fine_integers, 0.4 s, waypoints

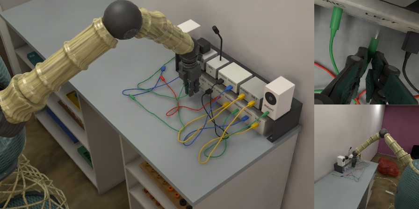R 813 -347 902, 10 0 -99, -5 -100 -1, 10. Base. Camera -214 -1402 2202, 45 57 -68, 76 -65 -4
81295,-34672,90188,-31304,739,-1587,993,0,0,0

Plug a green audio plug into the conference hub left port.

82096,-34456,90249,-31382,638,-1654,29,-9,0,1
